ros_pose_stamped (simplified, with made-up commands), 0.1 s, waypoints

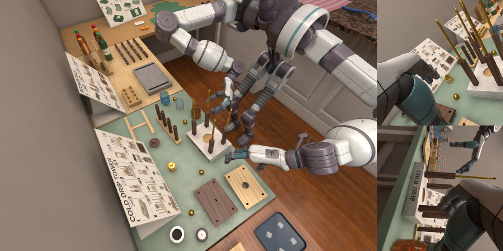R 542 92 111, 86 -23 -46, 36 90 23, 79, tips 22 11 153, 33 111 155, 9 110 154. L 681 453 180, 24 -25 -94, -63 70 -35, 119, tips 22 14 152, 30 -130 154, 6 -130 154. Base. Camera 1012 570 861, -31 -48 -82, -81 59 -4
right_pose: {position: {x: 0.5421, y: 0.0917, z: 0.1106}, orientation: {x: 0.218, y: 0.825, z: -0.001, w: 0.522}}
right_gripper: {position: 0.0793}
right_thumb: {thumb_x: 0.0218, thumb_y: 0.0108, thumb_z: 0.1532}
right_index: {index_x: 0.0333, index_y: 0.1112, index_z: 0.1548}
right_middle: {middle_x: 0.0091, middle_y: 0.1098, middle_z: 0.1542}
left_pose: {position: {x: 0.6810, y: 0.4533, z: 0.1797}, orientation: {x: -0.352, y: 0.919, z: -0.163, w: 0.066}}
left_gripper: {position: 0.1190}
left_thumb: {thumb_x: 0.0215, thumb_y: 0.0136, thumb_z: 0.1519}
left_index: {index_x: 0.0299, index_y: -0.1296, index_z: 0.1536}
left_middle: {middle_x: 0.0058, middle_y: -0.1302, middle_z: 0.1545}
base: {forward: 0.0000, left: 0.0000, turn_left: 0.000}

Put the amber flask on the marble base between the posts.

right_pose: {position: {x: 0.5419, y: 0.0670, z: 0.1185}, orientation: {x: 0.348, y: 0.827, z: 0.001, w: 0.442}}
right_gripper: {position: 0.0632}
right_thumb: {thumb_x: 0.0213, thumb_y: 0.0173, thumb_z: 0.1532}
right_index: {index_x: 0.0333, index_y: 0.1006, index_z: 0.1548}
right_middle: {middle_x: 0.0091, middle_y: 0.0989, middle_z: 0.1542}
left_pose: {position: {x: 0.6811, y: 0.4529, z: 0.1793}, orientation: {x: -0.354, y: 0.919, z: -0.161, w: 0.065}}
left_middle: {middle_x: 0.0058, middle_y: -0.1301, middle_z: 0.1545}
base: {forward: 0.0005, left: -0.0009, turn_left: 0.000}
